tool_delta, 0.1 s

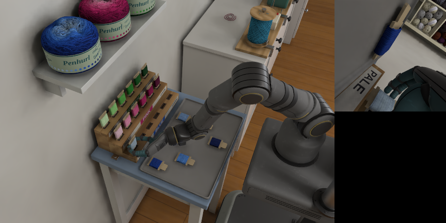R -110 863 640, -89 24 40, -41 -1 -91, 34, tips 12 15 105, 18 62 106, 3 62 105. Base. Camera 922, 0 74 68, 100 0 0

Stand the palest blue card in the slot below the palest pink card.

R500498486500510500506t500498500i500504500m500503500 B500500500
